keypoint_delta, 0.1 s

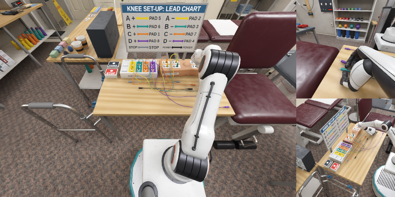R 503 627 515, 54 84 0, 0 0 -100, 3, tips 25 49 154, 25 84 156, 9 62 105, -14 57 94, -31 55 84. Base. Head 0 54. Camera 625, 0 81 58, 100 0 0

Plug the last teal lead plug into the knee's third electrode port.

R500504500499501505499501496t500499501i500500501m500500500r500500499l501500499 B500500500
